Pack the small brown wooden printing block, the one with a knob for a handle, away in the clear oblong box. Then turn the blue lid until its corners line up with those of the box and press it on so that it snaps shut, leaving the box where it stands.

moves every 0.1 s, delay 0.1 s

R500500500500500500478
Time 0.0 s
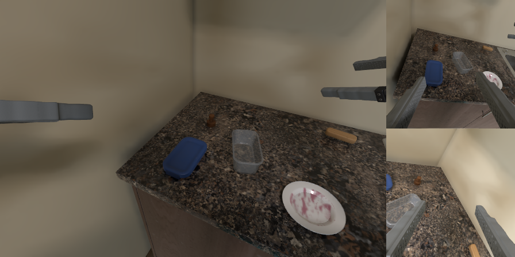C537 R577540345475542587579457544080e600573260 L462534305556545569582465455080e393558236

R495505506499501501500
R486514514497503503500
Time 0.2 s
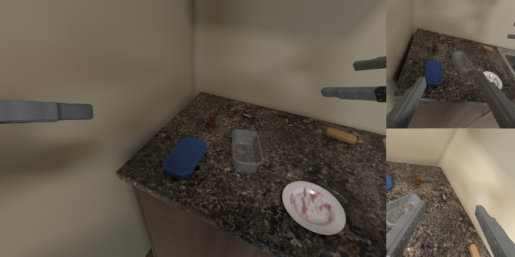C537 R577540346475542587579457544076e600573260 L462534305556545569582465455080e393558237

R478522523495505504500
R473527529495507505500
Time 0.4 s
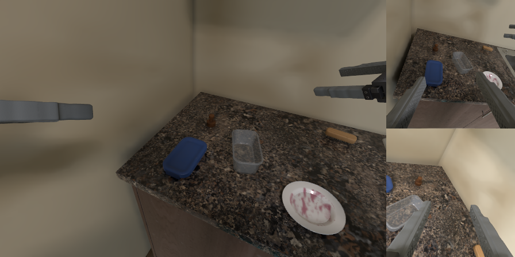C537 R572545351477545586582462542058e600573262 L462534305556545569582465455080e393558237

R470530532494508505500
R469532532494508506500e494497521
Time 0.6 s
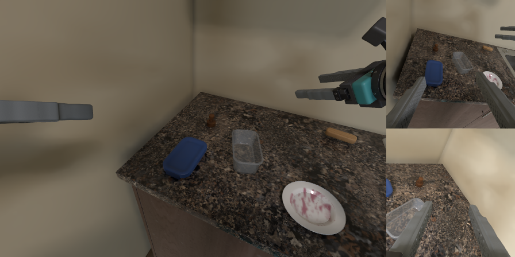C537 R567550356479547586585465540058e599573263 L462534305556545569583465455080e393558237

R470531531494508506500e489500525
R469532532494508506500e483503529
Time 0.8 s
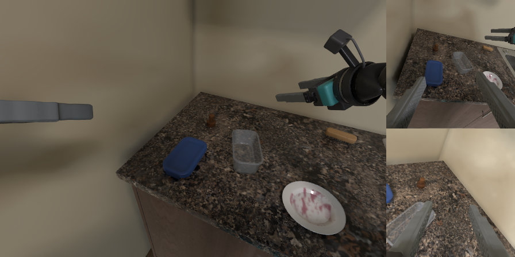C537 R559558365483551584589472535058e597572270 L462534305556545569583465455080e393558237

R469532533494507506500e477506530
R469531532494507506500e470510530
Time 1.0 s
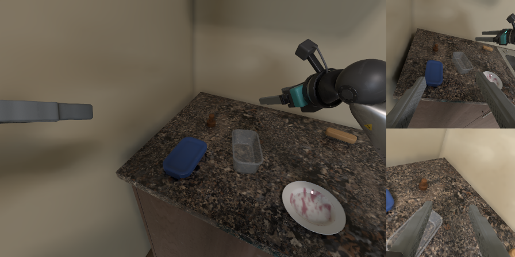C537 R552565372485554583592477531058e593573277 L462534305556545569583465455080e393558237

R469531532493508506500
R468532532493508506500
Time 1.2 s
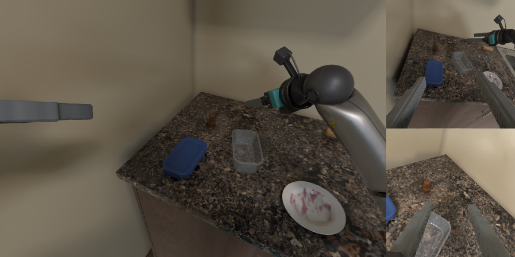C537 R547570377487556582594481528058e589574280 L462534305556545569583465455080e393558237

R468532531494507506500
R468532531494507506500
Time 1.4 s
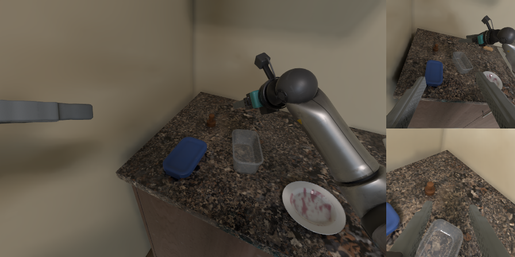C537 R541576384489560579596486524058e581576286 L462534305556545569583465455080e393558236

R468532532494507506500e462501523
R468532531494507506500e470491523
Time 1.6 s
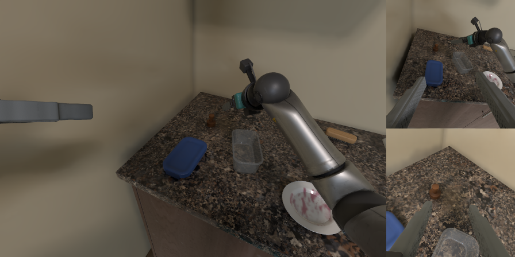C537 R532585392491564577598492518058e569577294 L462534305556545569583465455080e393558237

R472532529495507505500e478485522
R477531527496505504500e481484520
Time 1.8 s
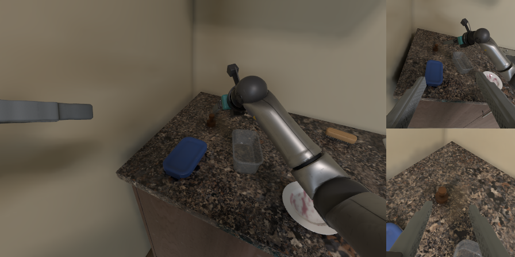C537 R527590397492566575599496514058e566576296 L462534305556545569583465455080e393558236

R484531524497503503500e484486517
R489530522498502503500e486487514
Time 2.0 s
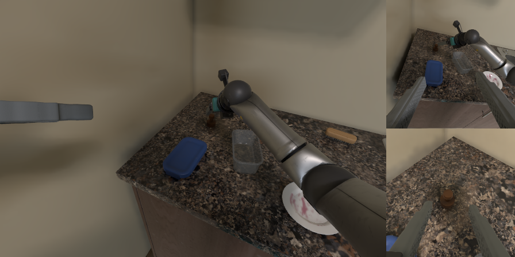C537 R523596403493567574599498511058e562573301 L462534305556545569583465455080e393558236

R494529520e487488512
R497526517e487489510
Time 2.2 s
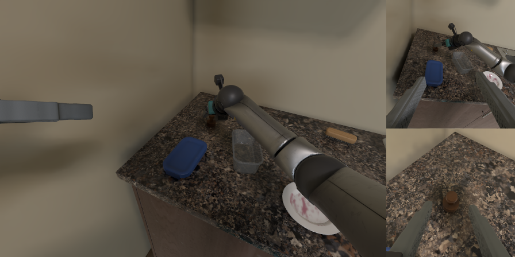C537 R521602407493568573600499510058e559570304 L462534305556545569583465455080e393558236

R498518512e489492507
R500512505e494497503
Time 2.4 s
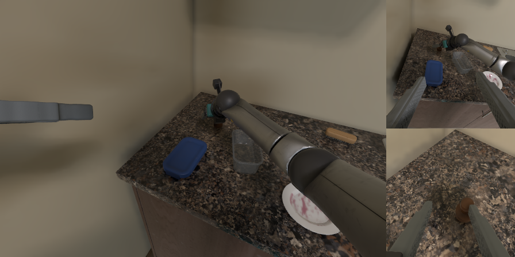C537 R521608412493568573600499510058e555567307 L462534305556545569582465455080e393559237

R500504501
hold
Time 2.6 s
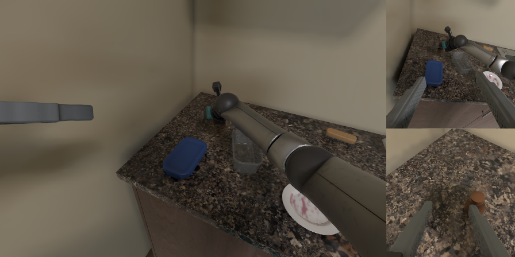C537 R521609412493568573599500510058e555567306 L462534305556545569582465455080e393559236

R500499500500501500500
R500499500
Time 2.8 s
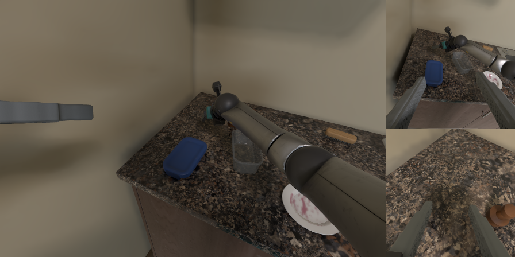C537 R521609412493568573600500510058e555567307 L462534305556545569582465455080e393559236

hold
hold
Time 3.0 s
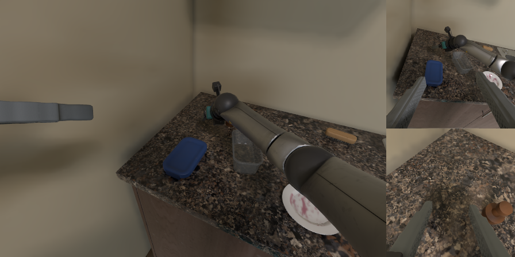C537 R521609412493568573600500509058e555567307 L462534305556545569582465455080e393559236

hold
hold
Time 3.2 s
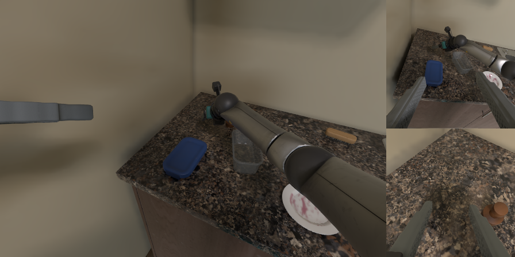C537 R521609412493568573600500509058e555567307 L462534305556545569582465455080e393559236

hold
R515495500500502500500
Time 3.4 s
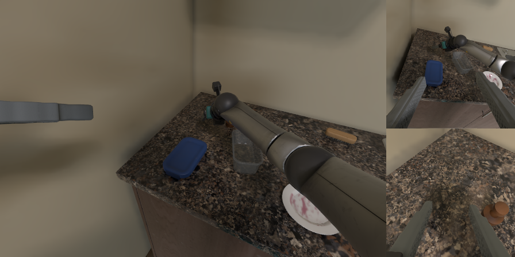C537 R521609412493568573600500509058e555567307 L462534305556545569582465455080e393559236

R531490499500504500500
R545487499500505500500
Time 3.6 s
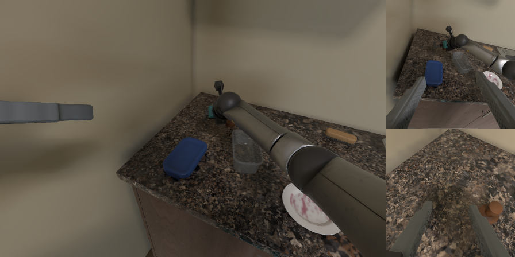C537 R525607412495568573600500507058e556567306 L462534305556545569582465455080e393559236

R547489500500505500500
R535501504500504500500
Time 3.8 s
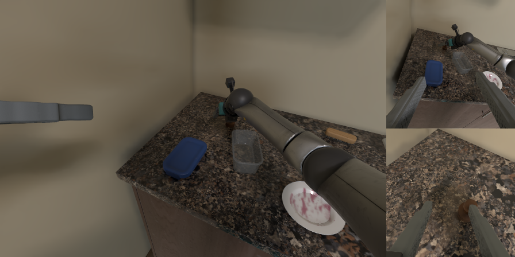C537 R537604411498568573600500502058e565566305 L462534305556545569582465455080e393559236

R518512507500503500500
R505511506
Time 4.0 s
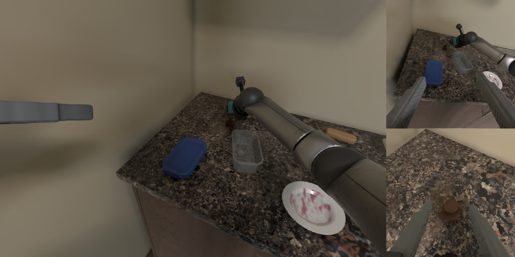C537 R542607413500568573600500500058e565565305 L462534305556545569582465455080e393559236

R501504503
hold
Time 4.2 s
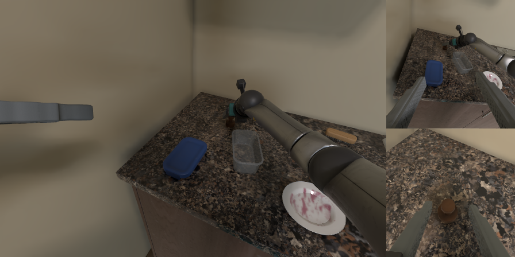C537 R542608413500568573600500500058e564565305 L462534305556545569582465455080e393558236

R500500500
R499500501500500500490
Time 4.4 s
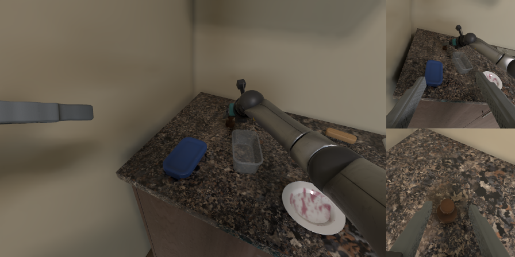C537 R542608413500568573600500500058e564565305 L462534305556545569582465455080e393559236

R499504503
R498508506
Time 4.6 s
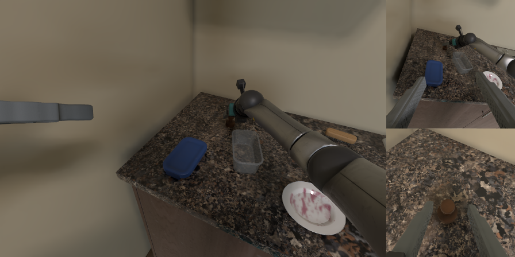C537 R542608414500568573600500500048e563565305 L462534305556545569582465455080e393559236

R497509507
R497507506
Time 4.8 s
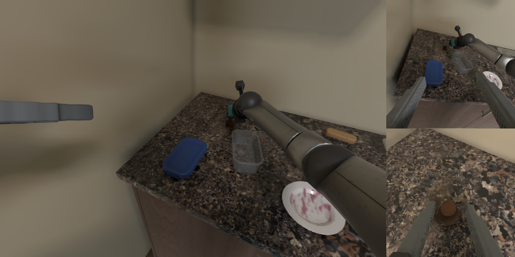C537 R542610415500568573600500500048e562565306 L462534305556545569582465455080e393559236

R498504503
R500502501
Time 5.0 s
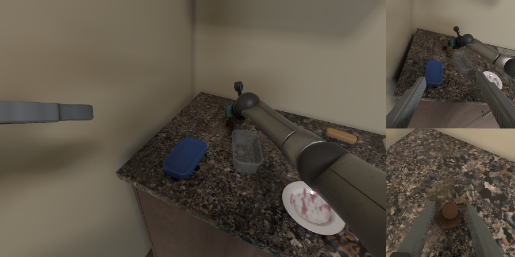C537 R541611416500568573600500500048e560564307 L462534305556545569582465455080e393559236

hold
R500500500500500500460
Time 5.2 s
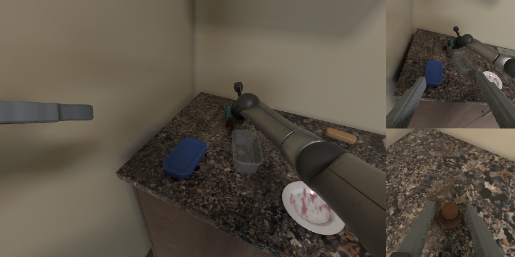C537 R541611416500568573600500500048e559564307 L462534305556545569582465455080e393559236

R500500500500500500460
R500500500500500500460
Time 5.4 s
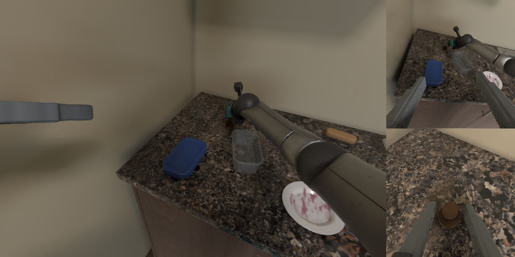C537 R541611416500568573600500500041e559564307 L462534305556545569582465455080e393559236

R500500500500500500463
hold
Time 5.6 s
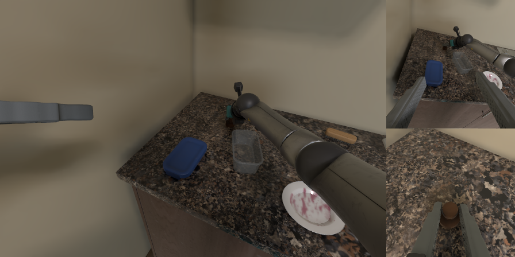C537 R541611416500568573600500500024e559564307 L462534305556545569582465455080e393559236

hold
hold
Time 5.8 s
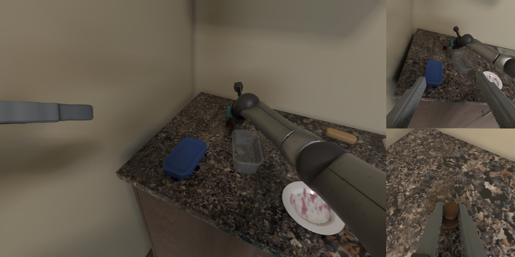C537 R541611416500568573600500500022e559564307 L462534305556545569582465455080e393559236

hold
R501486496
R501472491500501500500
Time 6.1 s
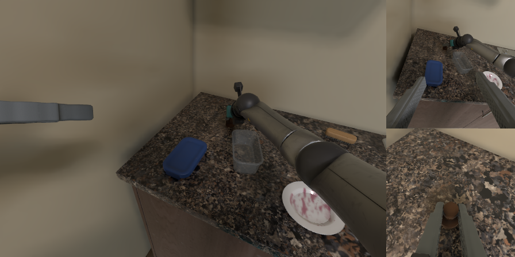C537 R541611416500568573600500500022e559564307 L462534305556545569582465455080e393559236

R503461485
R503458478499502500500
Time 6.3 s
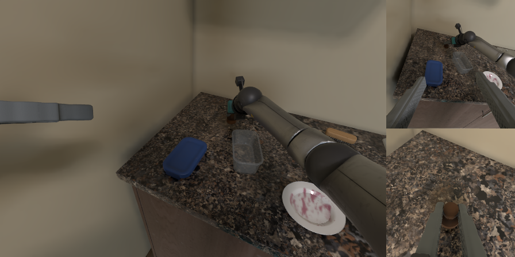C537 R541604414501568573600500499022e563564306 L462534305556545569582465455080e393559236

R504464468499504500500
R505475458500505500500
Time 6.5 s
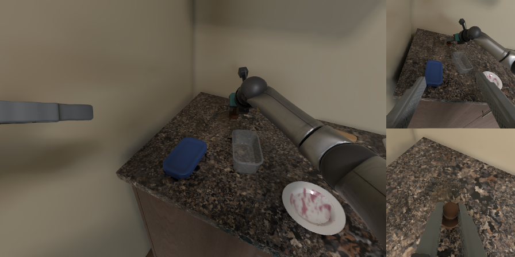C537 R542595408502568573600500497022e569563304 L462534305556545569582465455080e393559236

R506487451500505500500
R507495448499506500500
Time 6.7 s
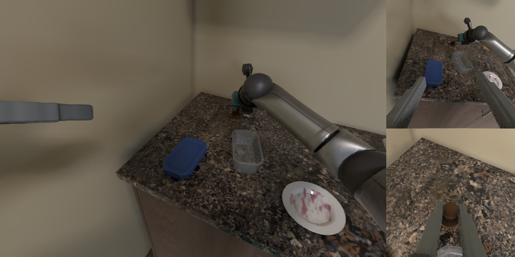C537 R543590399505568574600500493022e575564301 L462534305557545569582465455080e393559236

R506500448499506500500
R505501450499505499500
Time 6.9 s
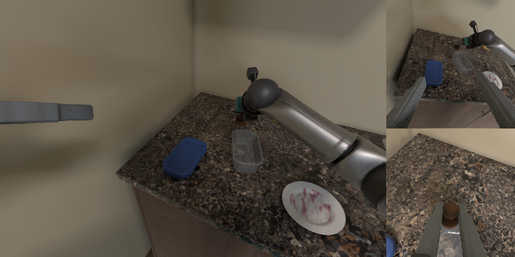C537 R544590385508568573599500488022e585565293 L462534305557545569582465455080e393559236

R505504459499504499500
R504506469
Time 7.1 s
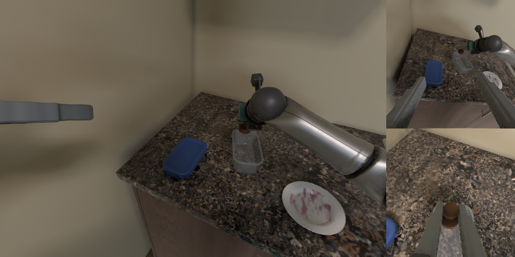C537 R545590377510568573599500486022e587565291 L462534305557545569582465455080e393559236

R502506484
R500503495500500500500
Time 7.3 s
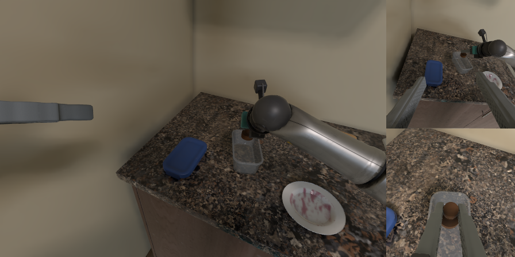C537 R546592372511568572599500485022e591565288 L462534305556545569582465455080e393559236

hold
R500500500
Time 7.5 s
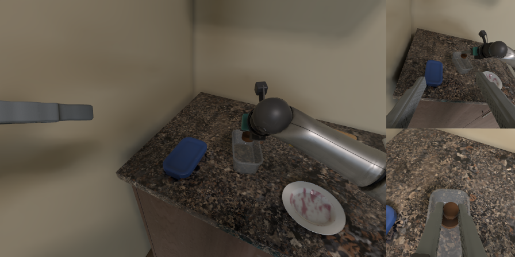C537 R546592371511568572599500485022e591565287 L462534305556545569582465455080e393559236

R500502500
R500514501
R500527502
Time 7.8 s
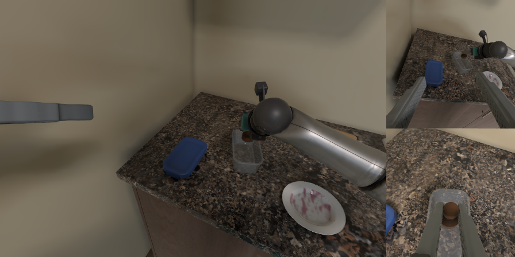C537 R546593371511568572599500485022e591566286 L462534305556545569582465455080e393559236

R500535501
R500534500e502500498
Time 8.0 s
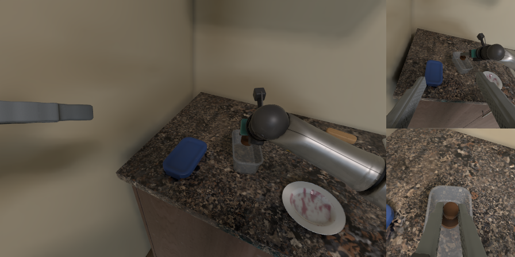C537 R546598372511568572599500485022e591567286 L462534305556545569582465455080e393559236

R500528499e506488505
R501517500e506483508
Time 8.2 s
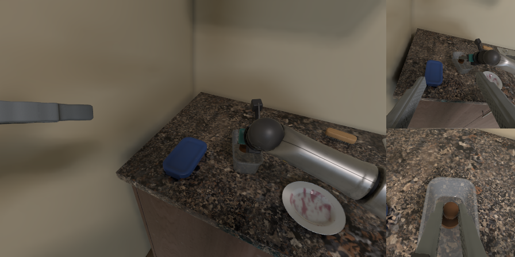C537 R545606372511568572599500485022e591568285 L462534305556545569583465455080e393558236

R500510500e503488506
R500504500500500501512e501494503
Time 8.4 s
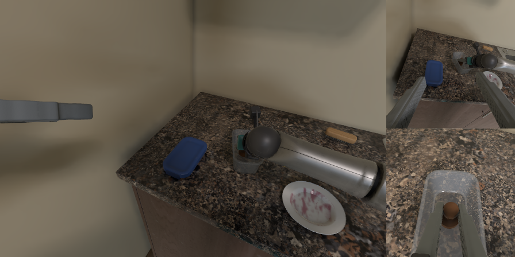C537 R546610372511568572599499485022e592563287 L462534305556545569583465455080e393558236

hold
hold
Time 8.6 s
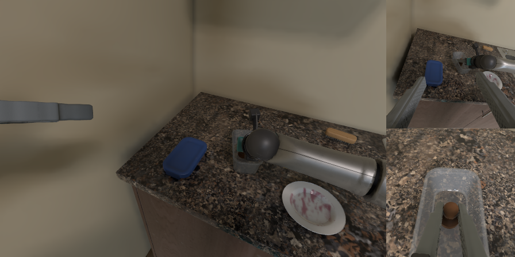C537 R546611372511568572599500485022e593563287 L462534305556545569582465455080e393558236

hold
hold
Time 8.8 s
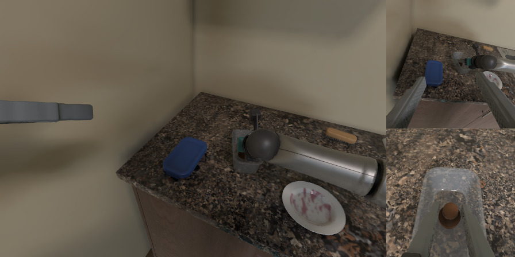C537 R546611372511568572599500485034e593563287 L462534305556545569582465455080e393558236

hold
R499485498
R497470496
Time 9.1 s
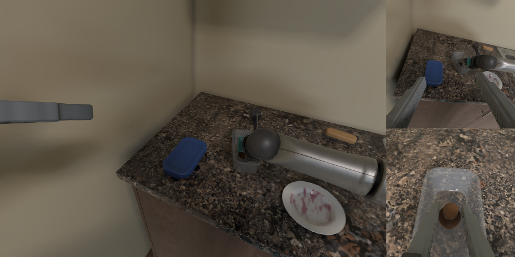C537 R546611372511568572599500485034e593563287 L462534305556545569582465455080e393558236

R488463494498503500500
R477468492496506501500
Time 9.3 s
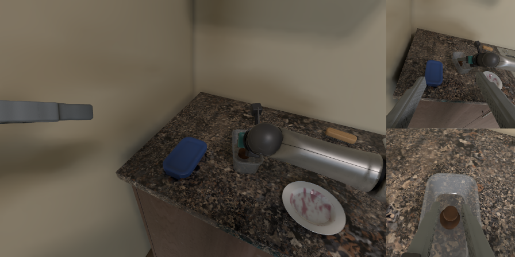C537 R545603371511568572599500484034e593561289 L462534305556545569582465455080e393558237

R462482492494509502500
R453497491492511502500e450513531
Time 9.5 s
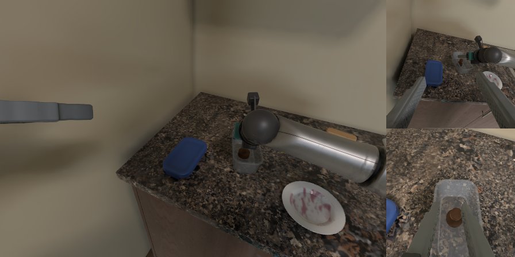C537 R539596369514571569598501479034e586563294 L462534305556545569582465455080e393558236

R447504490491513502500e444503534
R447506491492513502500e445493532
